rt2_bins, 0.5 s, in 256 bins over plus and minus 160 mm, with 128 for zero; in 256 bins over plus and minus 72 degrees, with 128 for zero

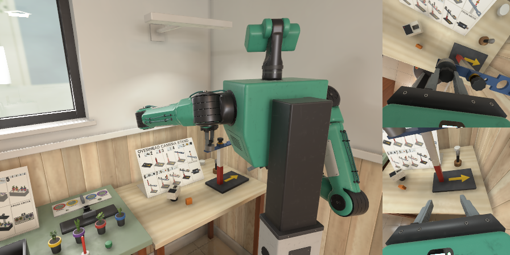R 358 -116 196, 66 39 -64, 51 -86 0, 69. L 495 102 329, 1 1 -100, 56 -83 0, 34. Base. Camera -729 503 766, 94 -22 -26, -24 -97 -3

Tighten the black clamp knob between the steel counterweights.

0 128 128 128 128 128 128 95 128 128 128 128 129 25 255 128 128 128
